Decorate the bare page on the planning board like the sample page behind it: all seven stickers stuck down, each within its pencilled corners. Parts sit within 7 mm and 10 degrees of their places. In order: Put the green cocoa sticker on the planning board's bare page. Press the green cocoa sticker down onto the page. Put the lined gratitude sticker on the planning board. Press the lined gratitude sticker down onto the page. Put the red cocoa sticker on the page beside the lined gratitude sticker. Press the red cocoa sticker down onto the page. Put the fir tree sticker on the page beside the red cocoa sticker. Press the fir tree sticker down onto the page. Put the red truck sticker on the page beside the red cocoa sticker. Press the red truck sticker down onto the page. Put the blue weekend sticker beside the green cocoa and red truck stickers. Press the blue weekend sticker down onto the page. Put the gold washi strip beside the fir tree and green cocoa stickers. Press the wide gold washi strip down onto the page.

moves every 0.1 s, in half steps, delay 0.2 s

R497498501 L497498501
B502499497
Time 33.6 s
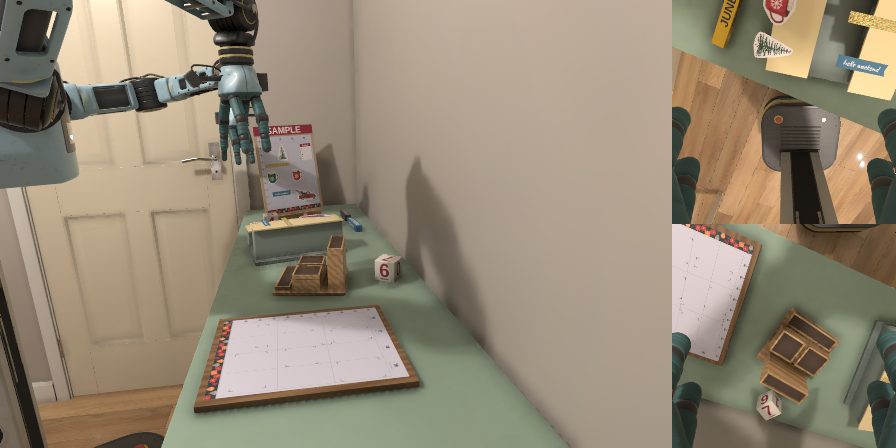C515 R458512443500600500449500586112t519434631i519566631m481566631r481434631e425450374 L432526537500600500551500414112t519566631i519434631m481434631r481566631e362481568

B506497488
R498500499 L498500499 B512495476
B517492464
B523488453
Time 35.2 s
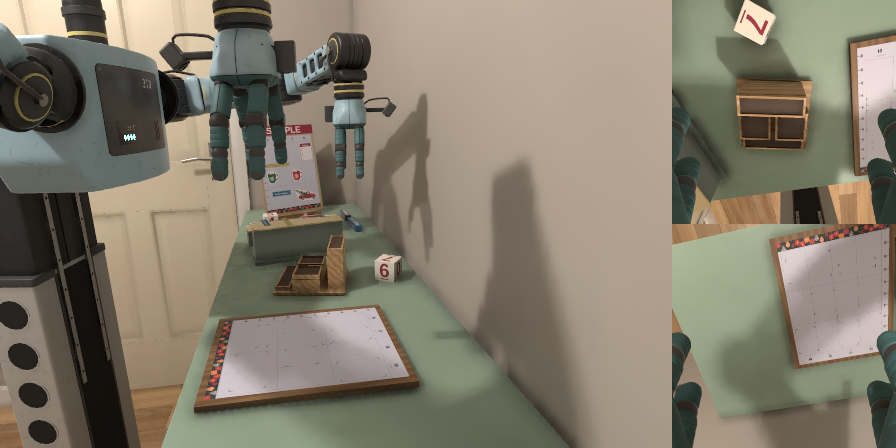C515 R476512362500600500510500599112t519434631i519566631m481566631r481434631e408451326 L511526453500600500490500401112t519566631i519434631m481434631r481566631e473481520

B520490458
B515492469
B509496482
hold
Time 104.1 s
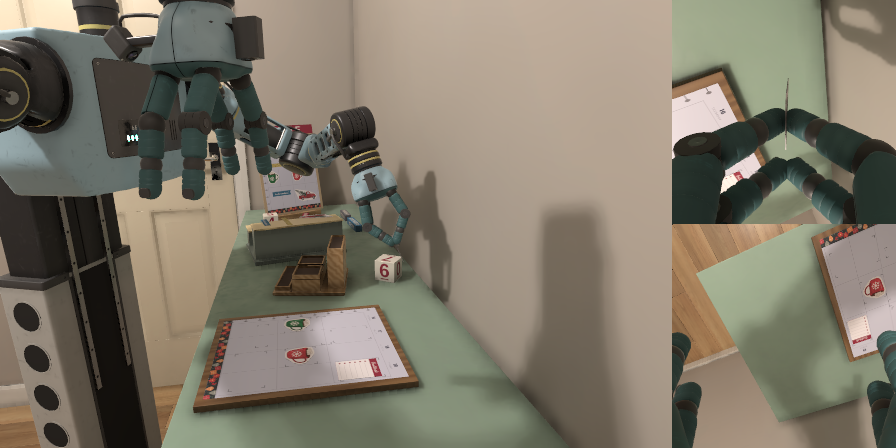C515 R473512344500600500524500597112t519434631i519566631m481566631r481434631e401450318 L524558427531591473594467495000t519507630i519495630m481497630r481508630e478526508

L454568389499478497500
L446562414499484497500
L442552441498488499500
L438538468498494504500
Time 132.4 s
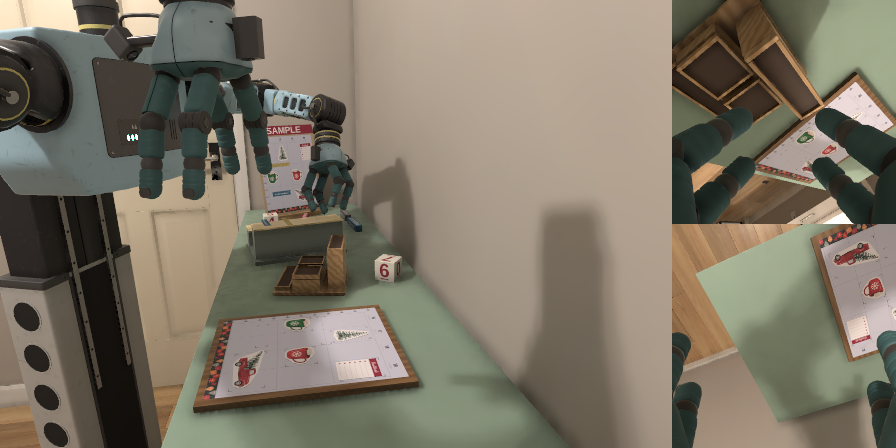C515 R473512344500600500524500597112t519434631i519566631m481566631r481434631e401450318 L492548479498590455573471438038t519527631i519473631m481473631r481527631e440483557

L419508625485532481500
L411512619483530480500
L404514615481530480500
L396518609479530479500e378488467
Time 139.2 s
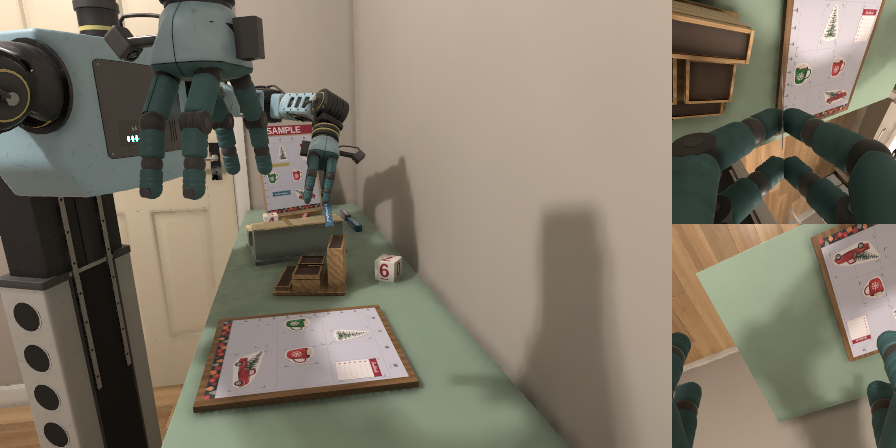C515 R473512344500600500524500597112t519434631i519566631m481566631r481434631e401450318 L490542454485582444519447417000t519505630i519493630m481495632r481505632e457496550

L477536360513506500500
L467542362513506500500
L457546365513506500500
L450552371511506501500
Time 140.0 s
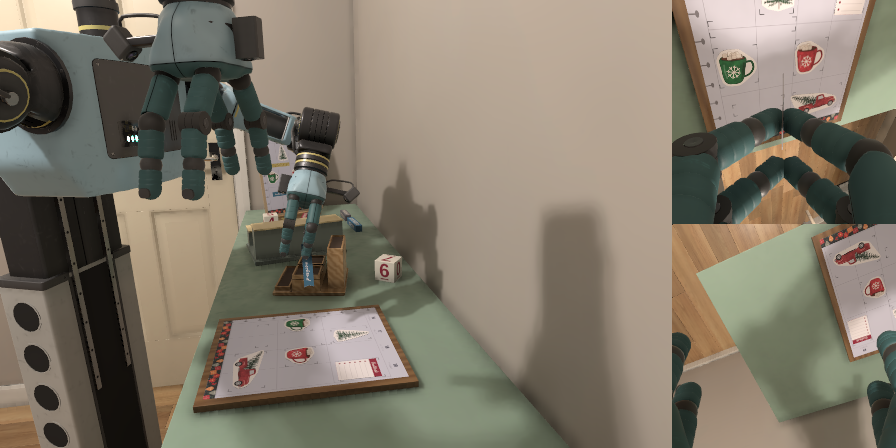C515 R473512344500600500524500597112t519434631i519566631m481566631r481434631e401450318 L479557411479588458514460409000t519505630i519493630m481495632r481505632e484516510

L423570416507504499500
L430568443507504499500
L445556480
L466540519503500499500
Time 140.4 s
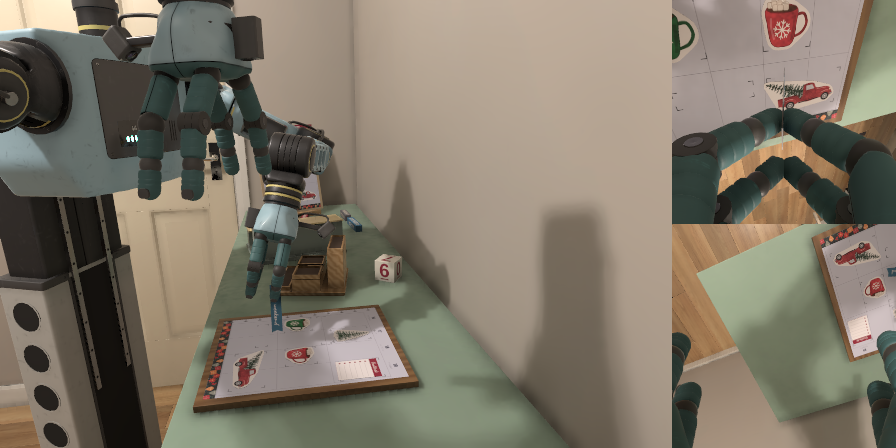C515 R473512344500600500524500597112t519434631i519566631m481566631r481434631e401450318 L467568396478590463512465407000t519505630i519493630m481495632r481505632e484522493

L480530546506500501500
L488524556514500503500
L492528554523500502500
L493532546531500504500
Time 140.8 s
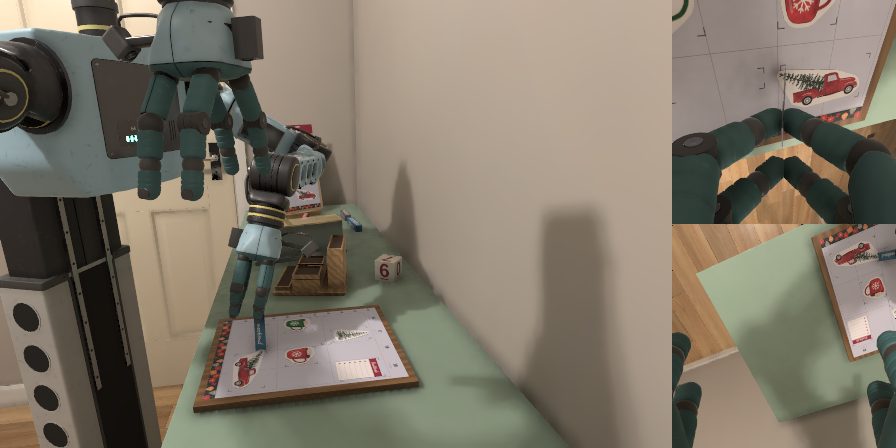C515 R473512344500600500524500597112t519434631i519566631m481566631r481434631e401450318 L463574401478592467512469406000t519505630i519493630m481495632r481505632e482524495

L496534536534500503500
L495530524531500504500
L497520516521500502500
L497510510513500502500
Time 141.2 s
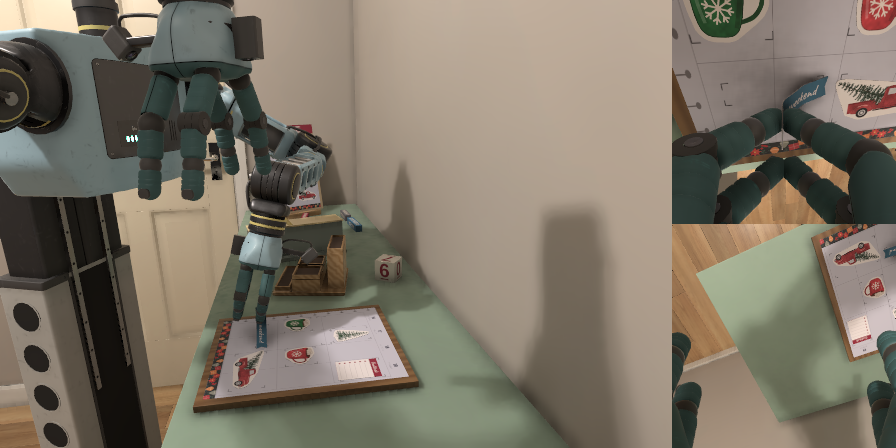C515 R473512344500600500524500597112t519434631i519566631m481566631r481434631e401450318 L462580407476596483513486402000t519505630i519493630m481495632r481505632e483523493

hold
hold
hold
hold
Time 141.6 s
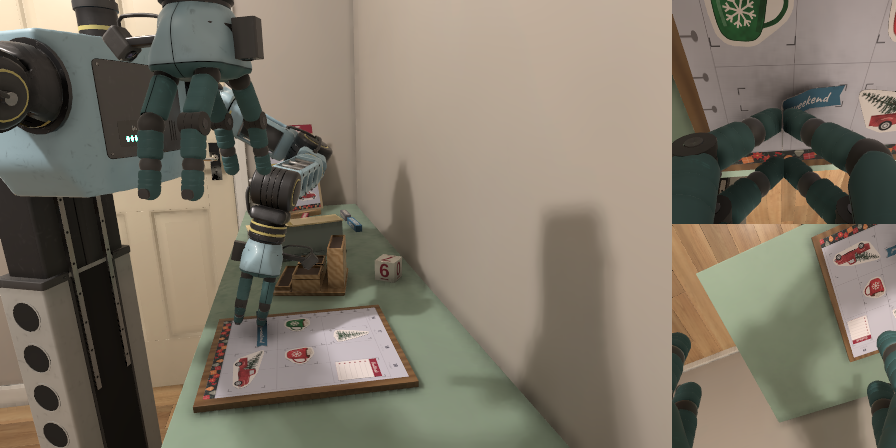C515 R473512344500600500524500597112t519434631i519566631m481566631r481434631e401450318 L462581409475596489513492401000t519505630i519493630m481495632r481505632e483523491

hold
hold
hold
L498500504
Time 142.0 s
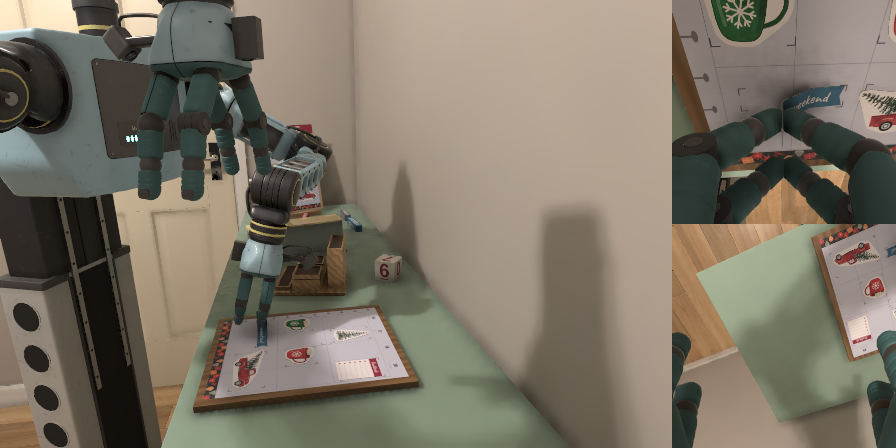C515 R473512344500600500524500597112t519434631i519566631m481566631r481434631e401450318 L462581408475596489513492401000t519505630i519493630m481495632r481505632e483523491

hold
hold
L497506501514500503500
L498512499528500502500
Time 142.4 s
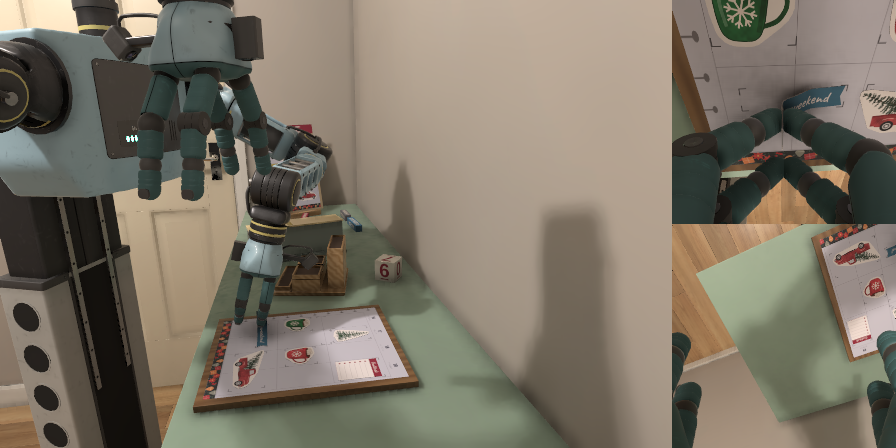C515 R473512344500600500524500597112t519434631i519566631m481566631r481434631e401450318 L462581409475596489513492401000t519505630i519493630m481495632r481505632e483523491

L497516496538502505500
L498516495538502505500
L498514495531500504500
L499512497526500502500t500493497i500518491
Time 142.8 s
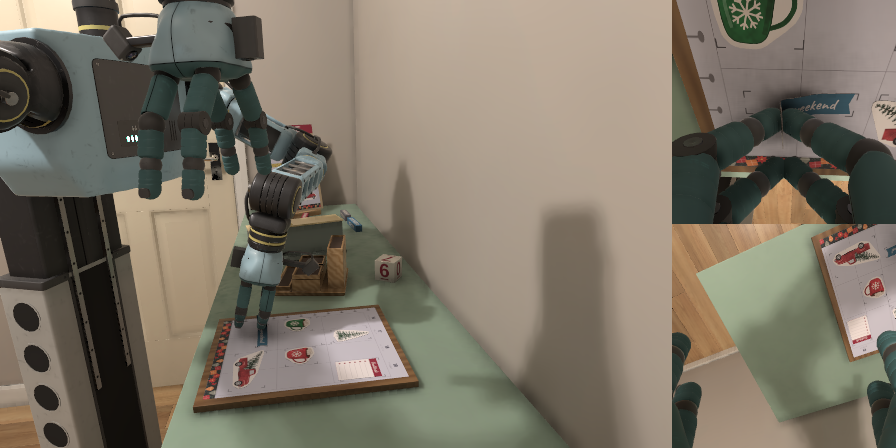C515 R473512344500600500524500597112t519434631i519566631m481566631r481434631e401450318 L462583408473596505512509401000t519504630i519492631m481495632r481505632e483523481

L498508499517500502500
hold
L498504504
Lt500495498i500520489
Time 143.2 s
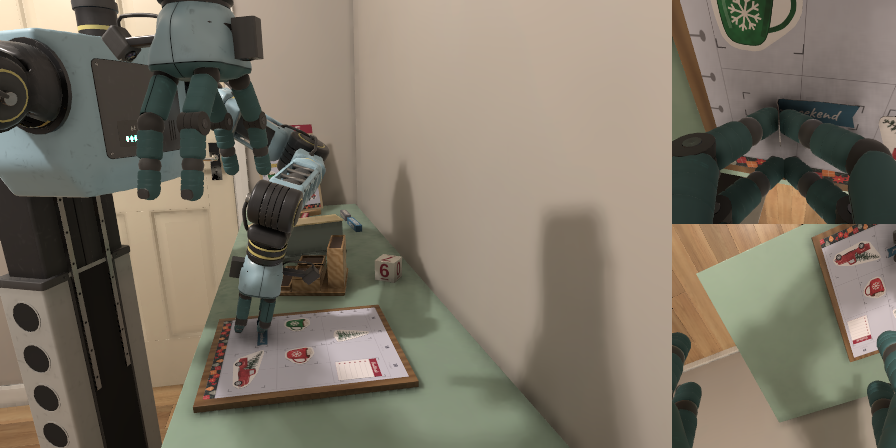C515 R473512344500600500524500597112t519434631i519566631m481566631r481434631e401450318 L462584408472594517512521403000t518503629i519491632m481495632r481505632e482522474

hold
hold
Lt500499500i500497500m500499500r500499500
Lt501500500m500499500r500499500
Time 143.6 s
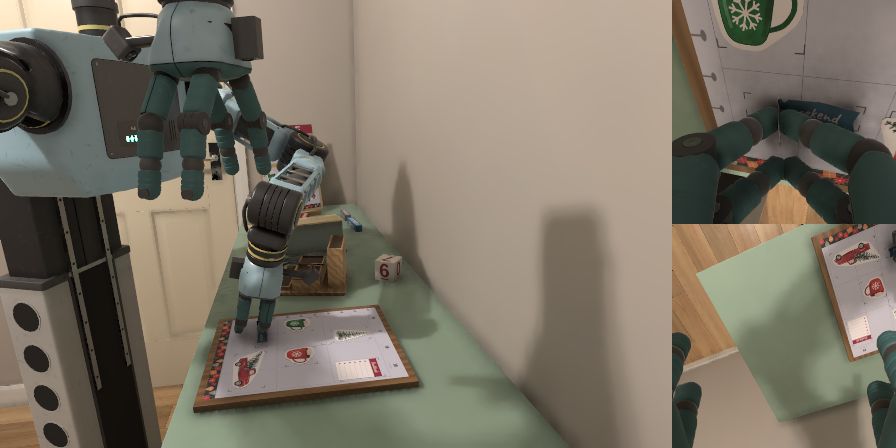C515 R473512344500600500524500597112t519434631i519566631m481566631r481434631e401450318 L462584408472594517512521403000t518503629i519491632m481495632r481505632e481522474

Lt500501500m500501500r500499500
Lt500501500i500497499r500499499
hold
Li500497499m500502499
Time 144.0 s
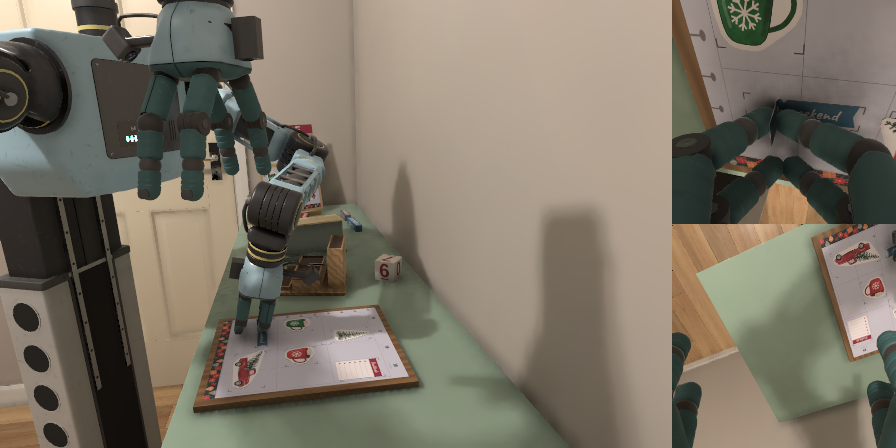C515 R473512344500600500524500597112t519434631i519566631m481566631r481434631e401450318 L462585408471594517512521403000t518502628i519488632m481493632r481507632e481522474

Lt500501501i500497500
hold
hold
hold
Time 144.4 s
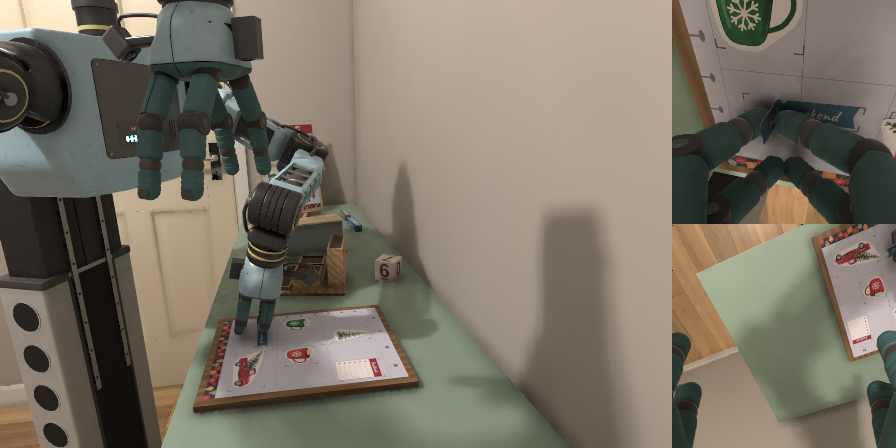C515 R473512344500600500524500597112t519434631i519566631m481566631r481434631e401450318 L462585408471594517512521403001t518502628i519485631m481493632r481507632e481522474

Li500494501
Li500493501
hold
Li500493501
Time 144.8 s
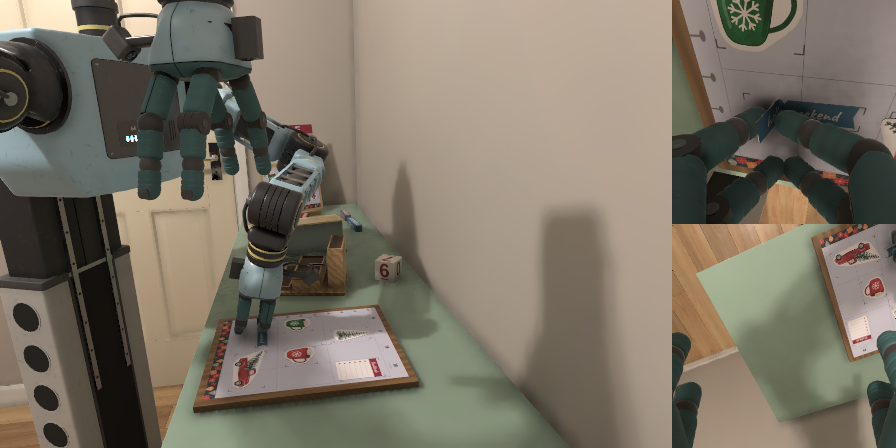C515 R473512344500600500524500597112t519434631i519566631m481566631r481434631e401450318 L462585408471594517512521403004t518502628i519482632m481493632r481507632e481522474

Li500494501
Li500495500
Li500496500
Li500496499
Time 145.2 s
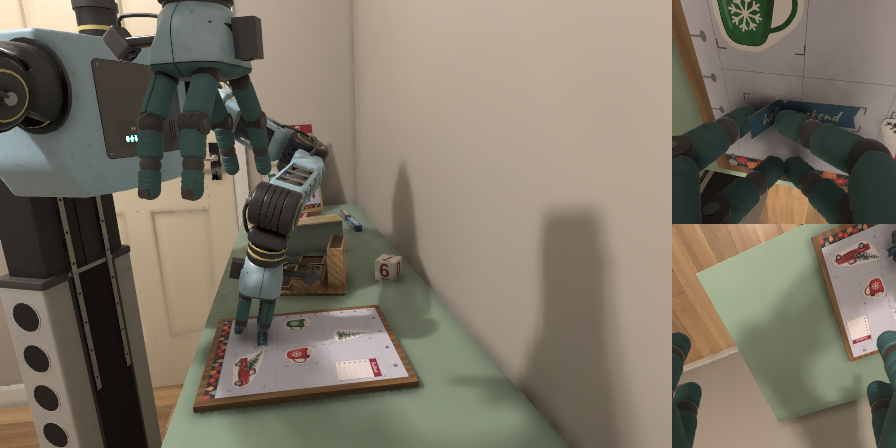C515 R473512344500600500524500597112t519434631i519566631m481566631r481434631e401450318 L462585408471594517512521403011t518502628i519475633m481493632r481507632e481522474

Li500496500
Li500495500
Li500495500
Li500495500
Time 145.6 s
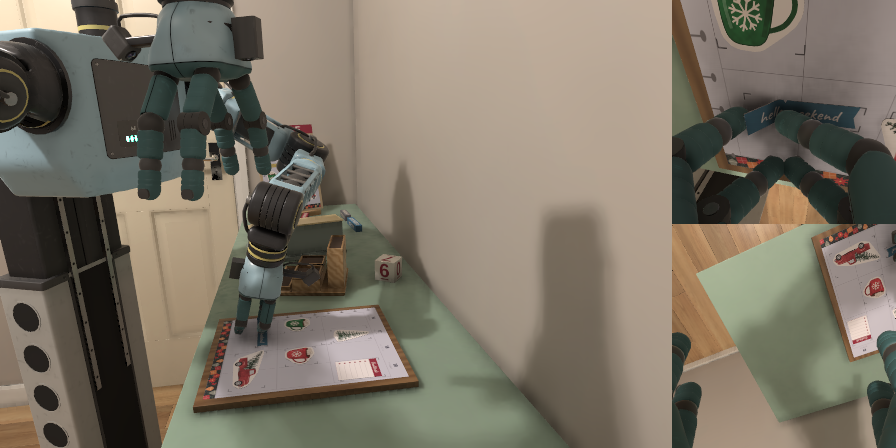C515 R473512344500600500524500597112t519434631i519566631m481566631r481434631e401450318 L462585408471594517512521403016t518502628i519470633m481493632r481507632e481522474

Li500495499
Li500495499
hold
hold
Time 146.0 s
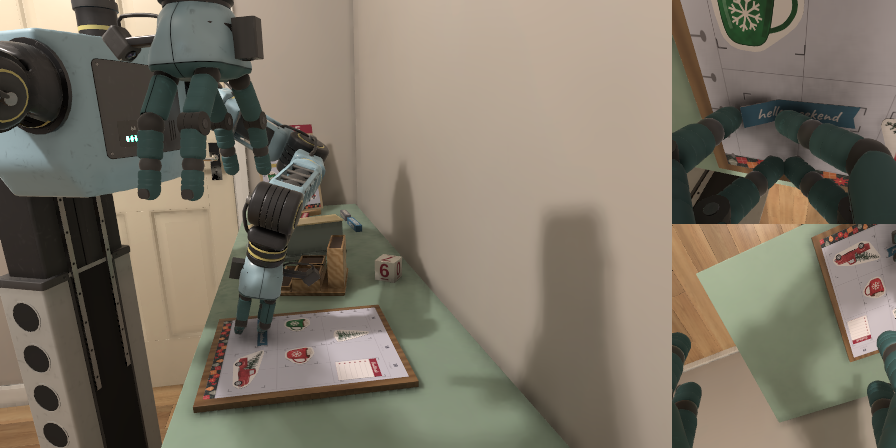C515 R473512344500600500524500597112t519434631i519566631m481566631r481434631e401450318 L462585408471594517512521403021t518502628i519464632m481493632r481507632e481522474

Li500499500
L499496502498500499500
L499488502494500499500
L500484496490500497500
L502486483487500498500
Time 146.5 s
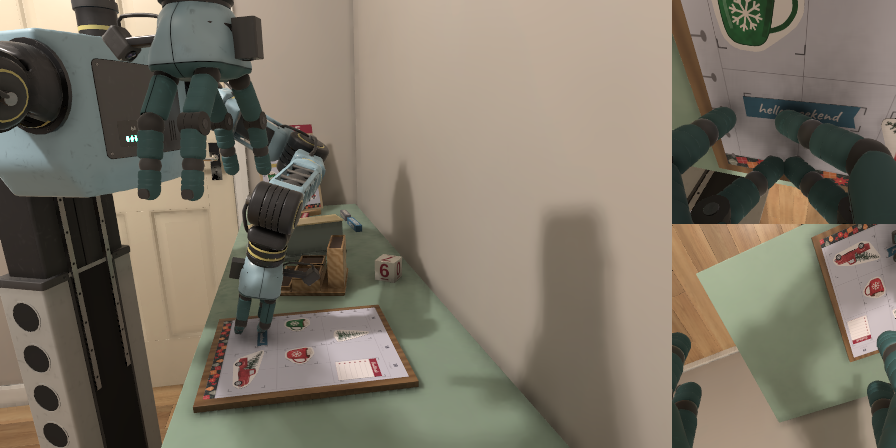C515 R473512344500600500524500597112t519434631i519566631m481566631r481434631e401450318 L462584408472595516512521403024t518503629i519462632m481493632r481507632e482522475

L504496473487500498500
L504506473
L503512479494500499500
L501514489i500499499
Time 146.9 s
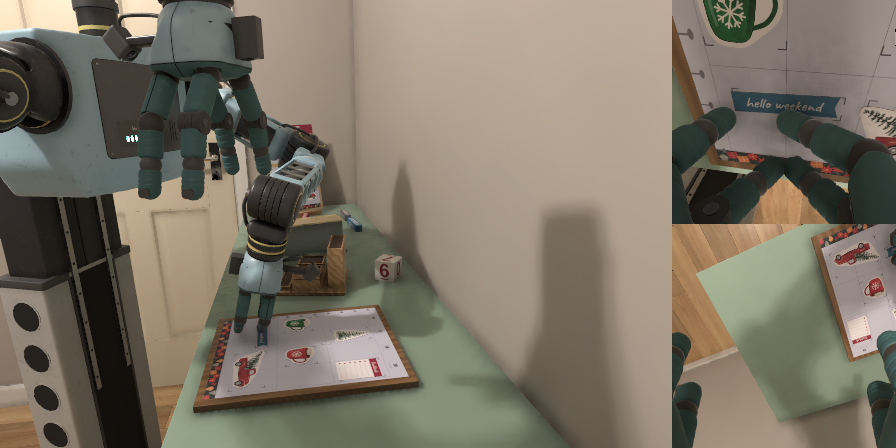C515 R473512344500600500524500597112t519434631i519566631m481566631r481434631e401450318 L463583404473596510512514402025t518503629i519462632m481493632r481507632e482522474

L499512497496500500500
L499508502492500498500
L497504505485500499500
L498502508472500498500
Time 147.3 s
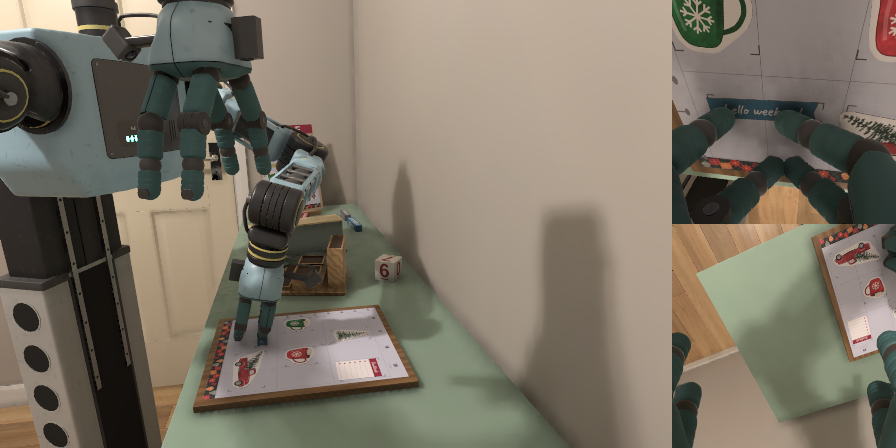C515 R473512344500600500524500597112t519434631i519566631m481566631r481434631e401450318 L463585402473596508512512401024t518501628i519462631m481493632r481507632e481522474

L497498510466500497500
L497498510470500497500
L498496508479500498500i500500501
L499492506485500499500i500500501
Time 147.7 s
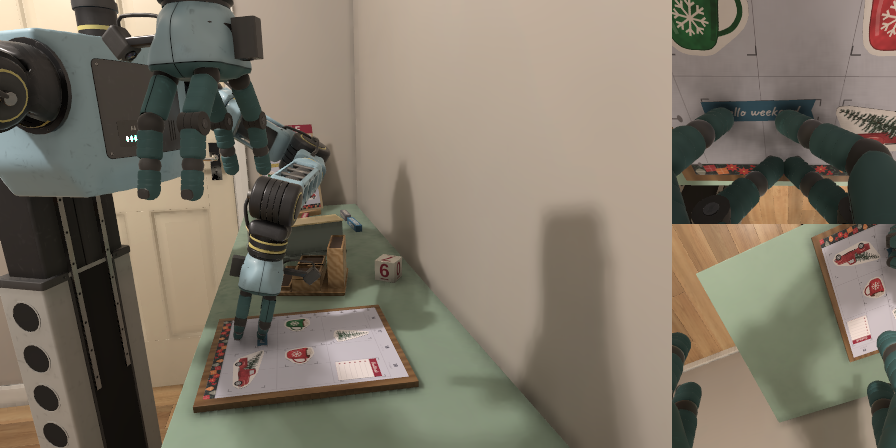C515 R473512344500600500524500597112t519434631i519566631m481566631r481434631e401450318 L463584403475597494512496401025t518503629i519462630m481493632r481507632e482523483

L498480504489500499500
L498462504489500499500
L498454504489500499500
L498464504
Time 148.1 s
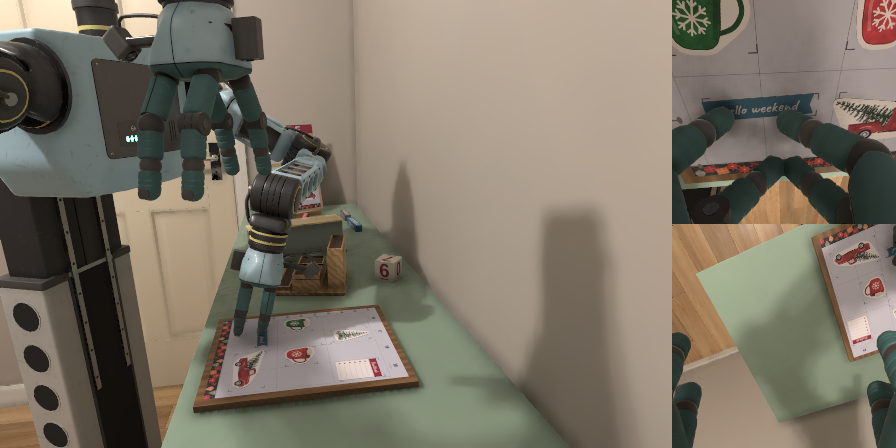C515 R473512344500600500524500597112t519434631i519566631m481566631r481434631e401450318 L463581403476596487512490401025t518503629i519461631m481493632r481507632e483523487

L498482504
hold
hold
hold
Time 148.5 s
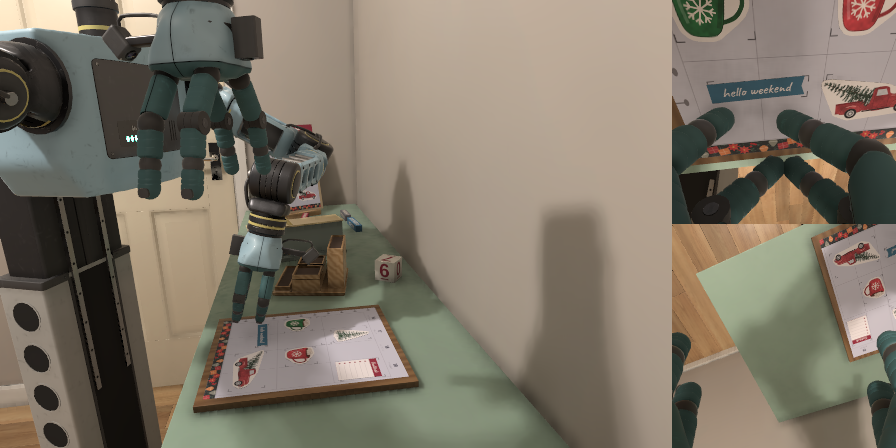C515 R473512344500600500524500597112t519434631i519566631m481566631r481434631e401450318 L463577403476596484512486402025t518503629i519461631m481493632r481507632e484522488

L502480510t500511502i500514501m500492499r500508499
L507458521498498499500t500524502i500511500m500480499r500520499
L524434543494498499500
L539424566491496500500
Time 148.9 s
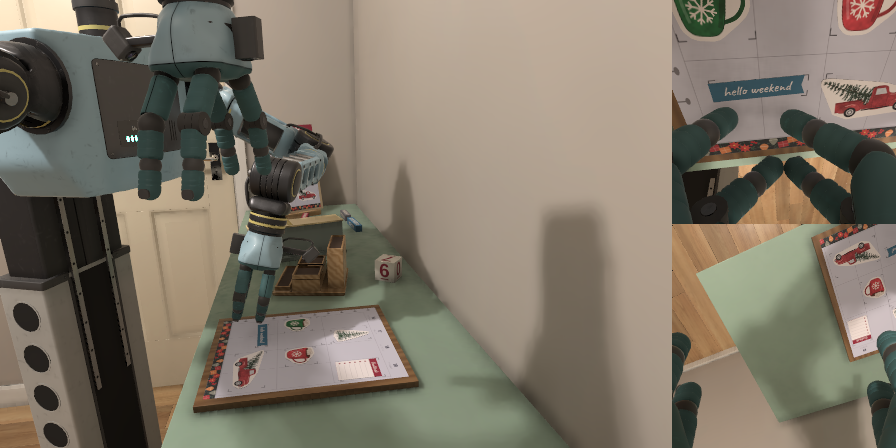C515 R473512344500600500524500597112t519434631i519566631m481566631r481434631e401450318 L463574404476596483512486402028t518513631i519469632m481487632r481514631e484521490

L552424590489496499500
L558430604487496498500i500501500
L559440616486496497500
L558448622484496497500
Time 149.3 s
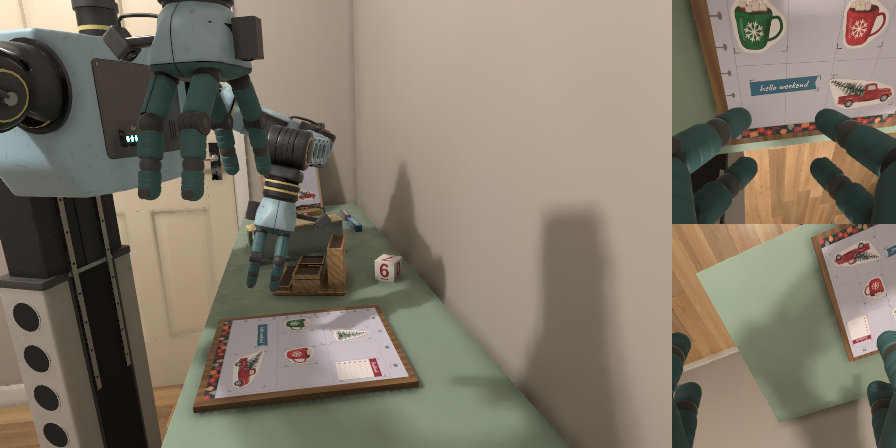C515 R473512344500600500524500597112t519434631i519566631m481566631r481434631e401450318 L471562416477595477515480403039t518527631i519472631m481474631r481527631e485515505

L553458628484496497500
L550462631483496498500
L542468636483494498500
L537472638481494498500
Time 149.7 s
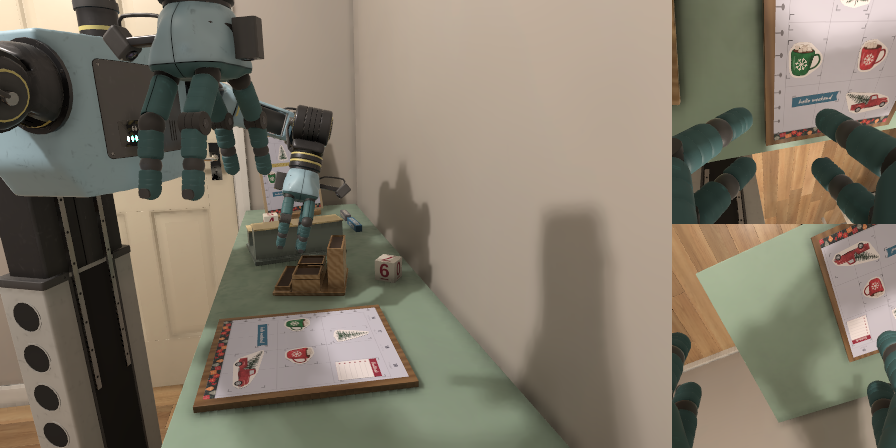C515 R473512344500600500524500597112t519434631i519566631m481566631r481434631e401450318 L480554436480592467517470406038t518527631i519473631m481473631r481527631e476508529

L526478642482494496500
L519480643480494495500
L509484645480494495500
L501486643480494495500
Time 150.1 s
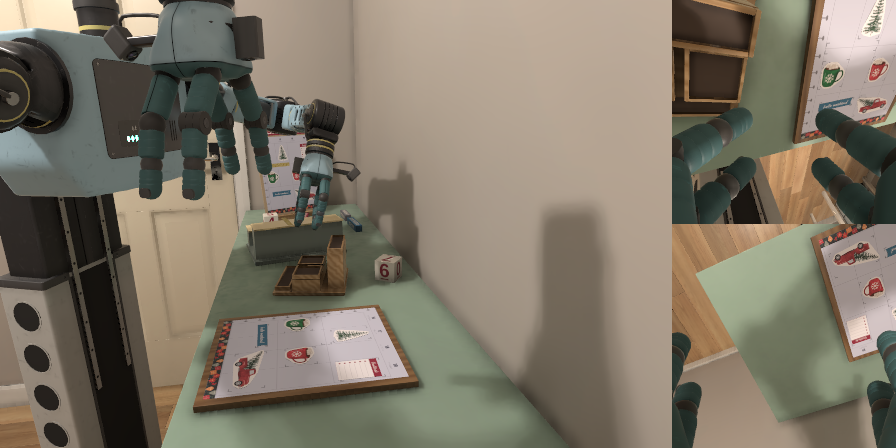C515 R473512344500600500524500597112t519434631i519566631m481566631r481434631e401450318 L486550459483588457519460410038t518527631i519473631m481473631r481527631e457497549

L492492643482494496500
L484494643482494496500e374416521
L473498642480494495500
L463500640480494495500
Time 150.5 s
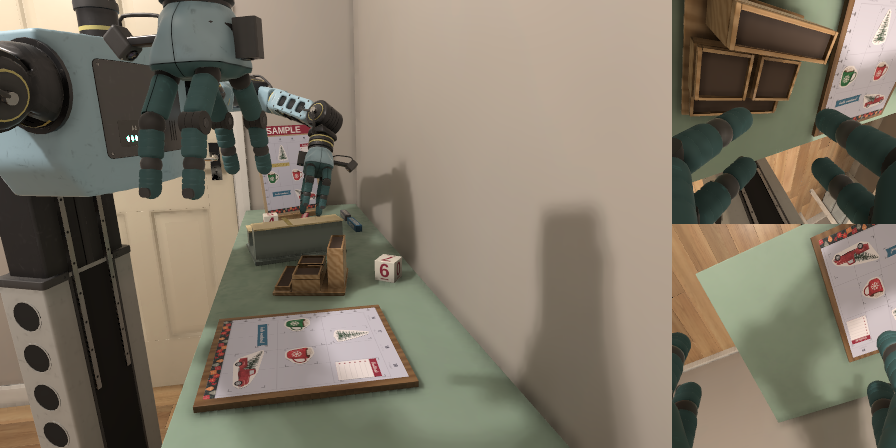C515 R473512344500600500524500597112t519434631i519566631m481566631r481434631e401450318 L485549482487583446521449416038t518527631i519473631m481473631r481527631e435480557

L451504636480494495500
L444508633482494496500
L435514629483494494500
L427520622485496495500
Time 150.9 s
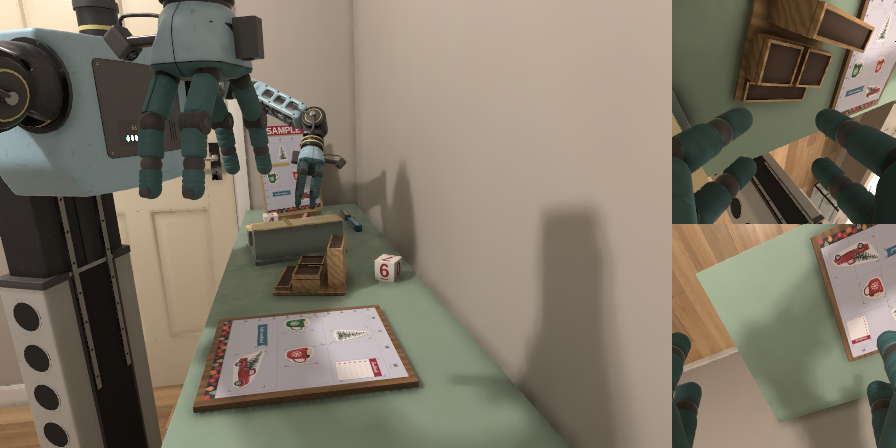C515 R473512344500600500524500597112t519434631i519566631m481566631r481434631e401450318 L479549505492577436523439424038t518527631i519473631m481473631r481527631e417472556

L417526615485496495500e440498486
L412532608486498497500e452506490
L410544598487498498500e465514494
L412552584489498499500e479518498
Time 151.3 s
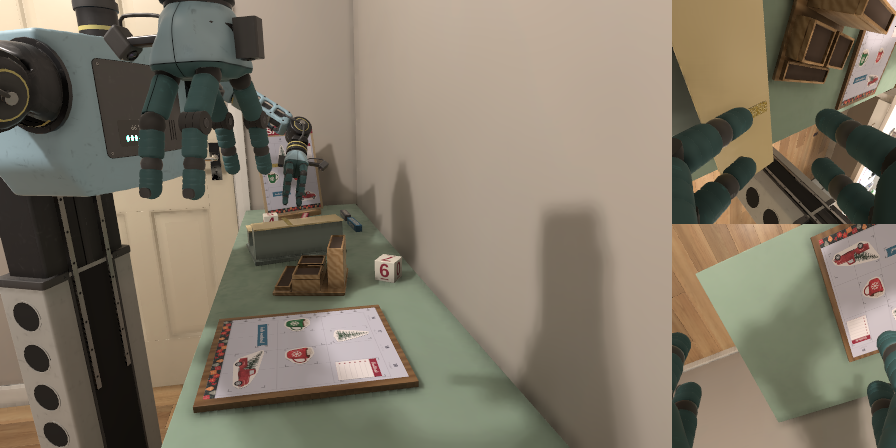C515 R473512344500600500524500597112t519434631i519566631m481566631r481434631e401450318 L467552524497571429523431431038t518527631i519473631m481473631r481527631e406470554

L433558559492500498500
L457554533494500499500
L480540513
hold
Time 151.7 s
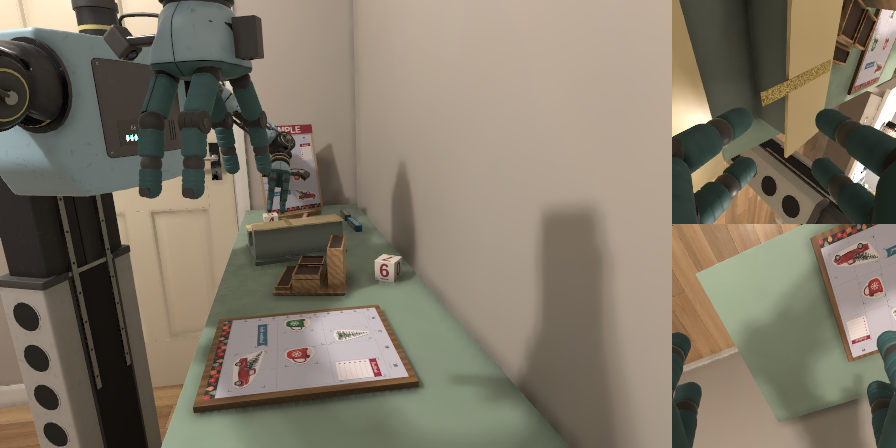C515 R473511345500600500524500597112t519434631i519566631m481566631r481434631e401450318 L456561536500566425523427436038t518527631i519473631m481473631r481527631e404473554

hold
hold
hold
hold
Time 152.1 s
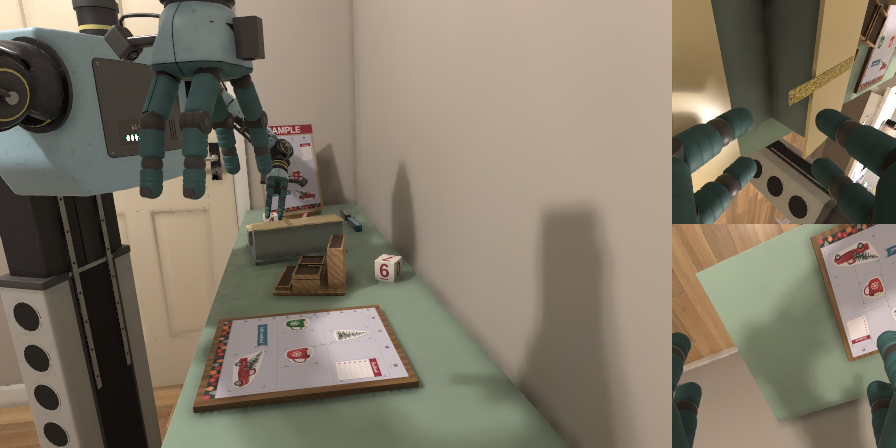C515 R473512345500600500524500597112t519434631i519566631m481566631r481434631e401450318 L455563536499566425523427436038t518527631i519473631m481473631r481527631e405475555

hold
L499498497
hold
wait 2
L502508481t500495500i500505500m500505500r500495500
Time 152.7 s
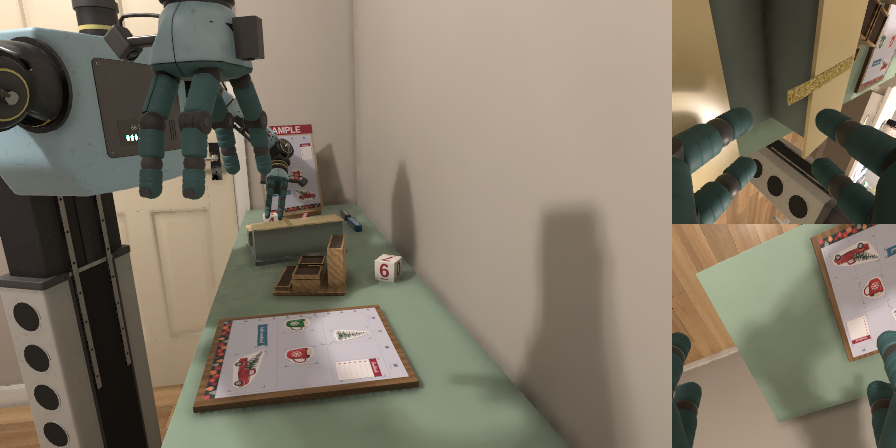C515 R473512345500600500524500597112t519434631i519566631m481566631r481434631e401450318 L455563536499566425523427436038t518527631i519473631m481473631r481527631e405475555

L509516464
L510520456t500495500i500505500m500505500r500495500
L510514461t500495500i500505500m500505500r500495500
L507508472t500495500i500505500m500505500r500495500
Lt500495500i500505500m500505500r500495500
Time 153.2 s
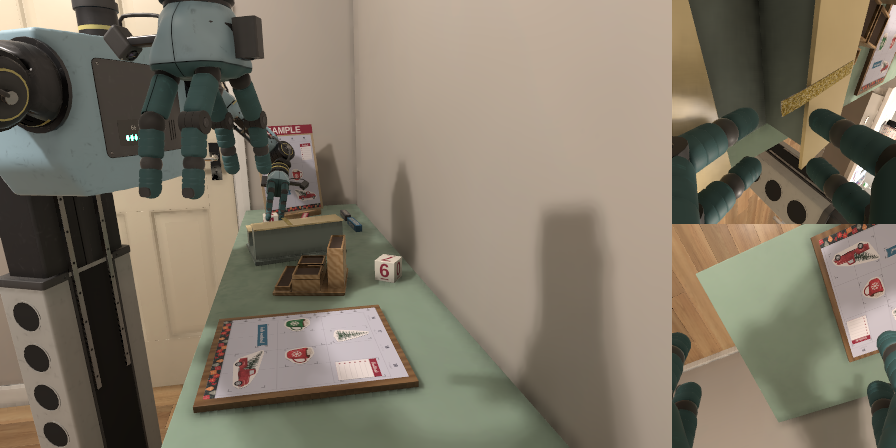C515 R473512345500600500524500597112t519434631i519566631m481566631r481434631e401450318 L456566531499566425523427436028t518522631i519478631m481478631r481522631e406475555

Lt500495500i500505500m500505500r500495500
L499496497t500495500i500505500m500505500r500495500
L498494499t500495500i500505500m500505500r500495500
L498492499t500495500i500505500m500505500r500495500
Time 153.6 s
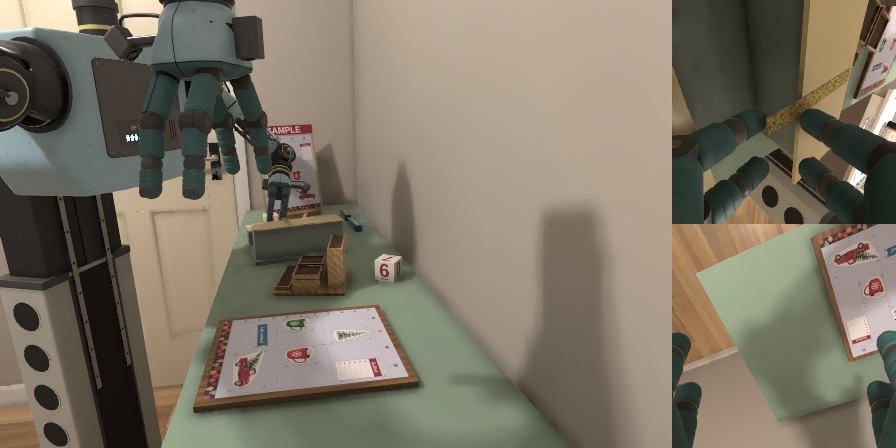C515 R473512345500600500524500597112t519434631i519566631m481566631r481434631e401450318 L457567528499566425523427436016t518516631i519483631m481484631r481517631e407475555

L498492499t500495500i500505500m500505500r500495500
L498492499t500495500i500505500m500505500r500495500
Lt500495500i500505500m500505500r500495500
Lt500495500i500505500m500505500r500495500
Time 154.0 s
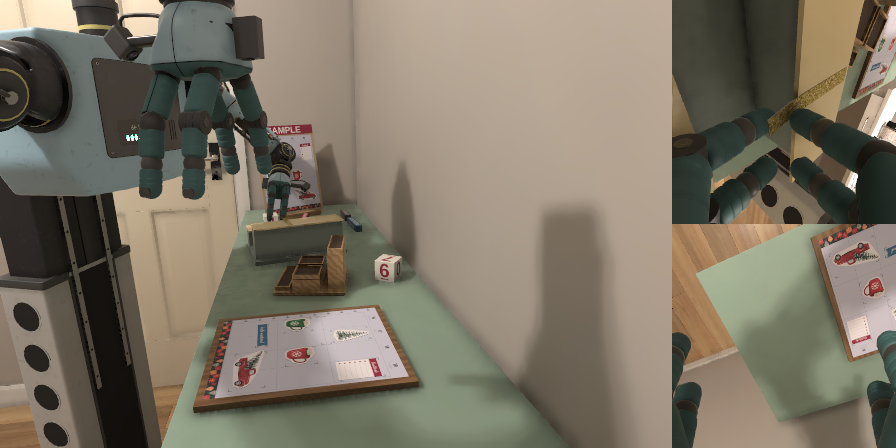C515 R473512345500600500524500597112t519434631i519566631m481566631r481434631e401450318 L457565528499566425523427436004t518509631i519489631m481489631r481511631e406475555

Li500505500m500505500r500495500
Lt500497498i500506497m500505497r500495497
Lt500493496i500512494m500511494r500490494
Lt500490494i500516491m500515491r500486491
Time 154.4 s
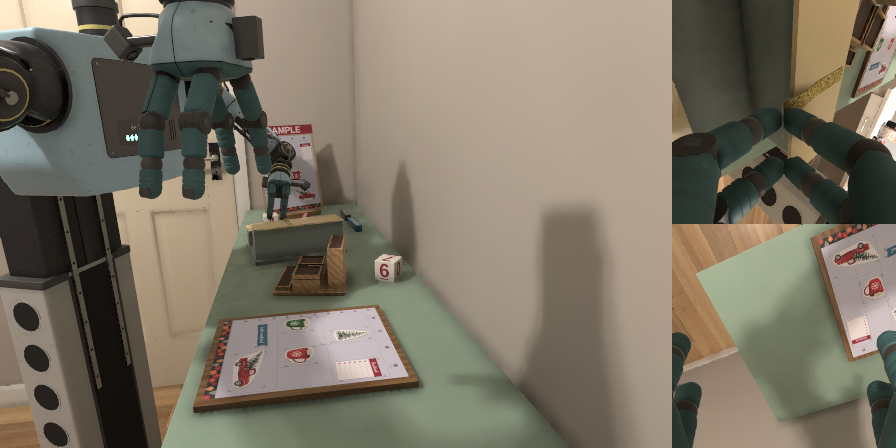C515 R473512345500600500524500597112t519434631i519566631m481566631r481434631e401450318 L457565528499566425523427436000t518506632i519492632m481493632r481507632e406475555

Li500515492r500486493
Lt500490495i500515492r500486493
Lm500514493
hold
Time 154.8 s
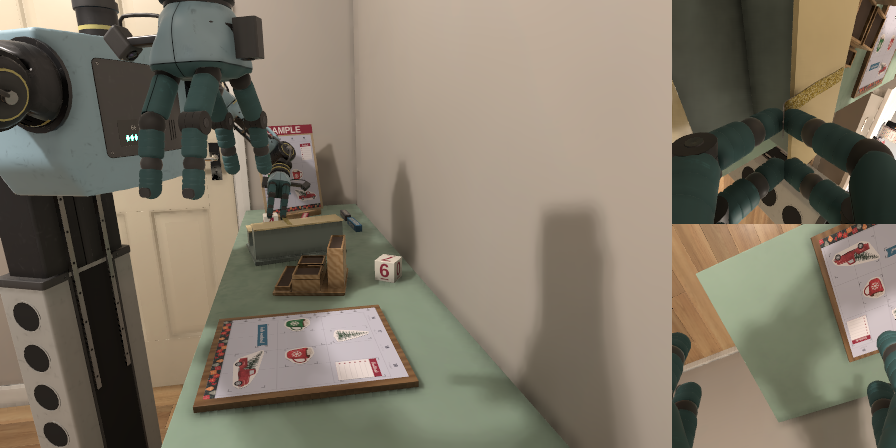C515 R473512344500600500524500597112t519434631i519566631m481566631r481434631e401450318 L457565528499566425523427436000t518505630i519494631m481495630r481506630e406475555

L498488499
L498466499
L498444499
L498424499
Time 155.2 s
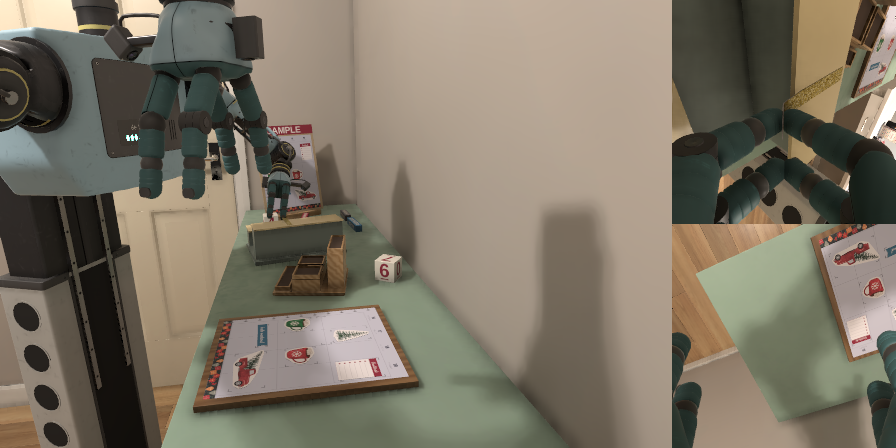C515 R473512345500600500524500597112t519434631i519566631m481566631r481434631e401450318 L457564528499566425523427436000t518505630i519494631m481495630r481506630e405474555

L508410488500500500500
L524396474502502501500
L542396449505502503500
L560406427507504504500e503480495
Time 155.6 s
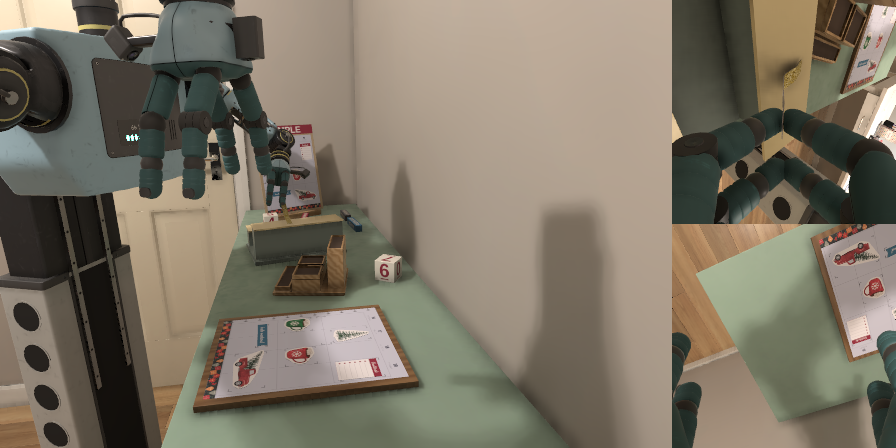C515 R473512345500600500524500597112t519434631i519566631m481566631r481434631e401450318 L458552528499566425523427435000t518505630i519494631m481495630r481506630e400468551

L572422406507504504500
L578436395508504502500
L578450385508504502500
L575462379510506503500
